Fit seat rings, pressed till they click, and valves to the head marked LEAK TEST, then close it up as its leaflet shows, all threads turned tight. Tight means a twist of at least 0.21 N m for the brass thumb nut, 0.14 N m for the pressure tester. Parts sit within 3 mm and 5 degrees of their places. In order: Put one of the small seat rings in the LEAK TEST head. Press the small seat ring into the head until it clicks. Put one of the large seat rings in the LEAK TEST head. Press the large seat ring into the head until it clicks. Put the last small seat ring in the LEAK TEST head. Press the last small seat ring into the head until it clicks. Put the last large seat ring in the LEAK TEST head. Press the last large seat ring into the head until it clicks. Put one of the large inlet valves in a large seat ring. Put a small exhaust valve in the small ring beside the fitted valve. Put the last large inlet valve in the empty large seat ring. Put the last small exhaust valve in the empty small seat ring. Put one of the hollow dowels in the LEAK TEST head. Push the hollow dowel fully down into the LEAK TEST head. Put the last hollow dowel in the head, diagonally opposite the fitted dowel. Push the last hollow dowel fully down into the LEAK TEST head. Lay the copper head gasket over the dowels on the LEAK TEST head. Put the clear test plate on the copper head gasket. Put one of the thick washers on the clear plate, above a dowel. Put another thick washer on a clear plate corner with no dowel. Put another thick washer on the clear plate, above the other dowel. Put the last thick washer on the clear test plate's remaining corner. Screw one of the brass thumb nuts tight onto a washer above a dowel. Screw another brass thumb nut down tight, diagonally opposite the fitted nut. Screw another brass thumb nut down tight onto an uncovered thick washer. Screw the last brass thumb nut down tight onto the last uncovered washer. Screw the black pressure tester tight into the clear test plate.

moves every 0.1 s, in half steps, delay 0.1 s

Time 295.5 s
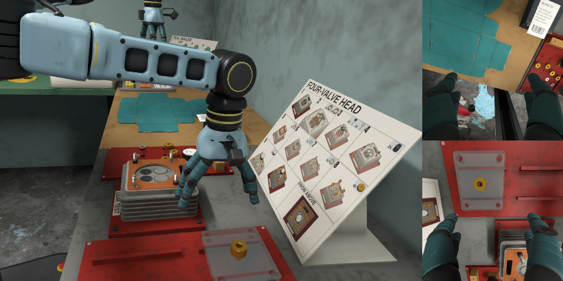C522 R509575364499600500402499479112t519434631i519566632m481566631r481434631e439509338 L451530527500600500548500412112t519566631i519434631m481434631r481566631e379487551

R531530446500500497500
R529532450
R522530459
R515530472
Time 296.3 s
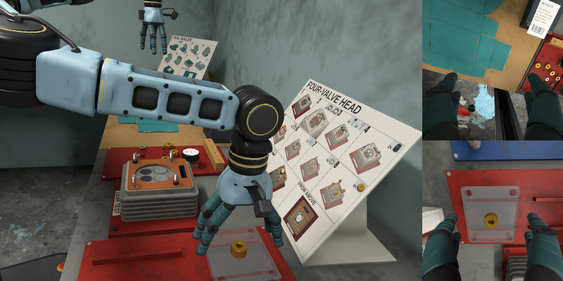C522 R517586351500600500402500479112t519434631i519566632m481566631r481434631e442516342 L451530527500600500548500412112t519566631i519434631m481434631r481566631e378487551

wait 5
R497496500
hold
hold
R499508501
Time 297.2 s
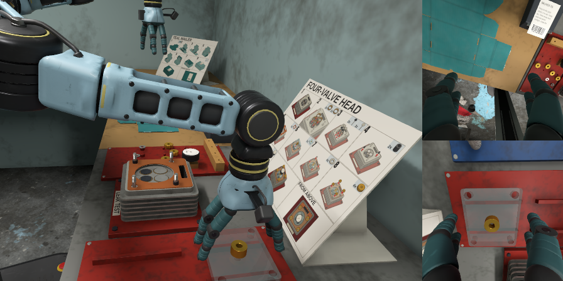C522 R518587351500600500402500479112t519434631i519566632m481566631r481434631e442517342 L451530527500600500548500412112t519566631i519434631m481434631r481566631e378487551

R499518501
R499526501
R499526501
R499520501
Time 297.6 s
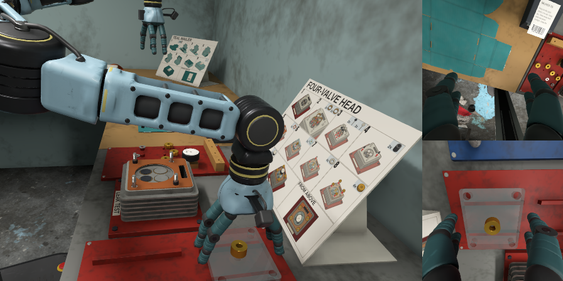C522 R518590351500600500402500479112t519434631i519566632m481566631r481434631e443519344 L451530527500600500548500412112t519566631i519434631m481434631r481566631e378487551

R497514500
hold
hold
hold
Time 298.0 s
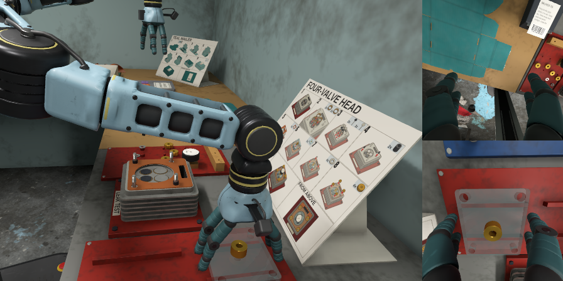C522 R518593351500600500402500479112t519434631i519566632m481566631r481434631e443519344 L451530527500600500548500412112t519566631i519434631m481434631r481566631e378487551

hold
Rt500511500i500490500m500490500r500506501
hold
Rt500505499i500491499m500494499r500506500
Rt500497500i500503499m500502500r500504500
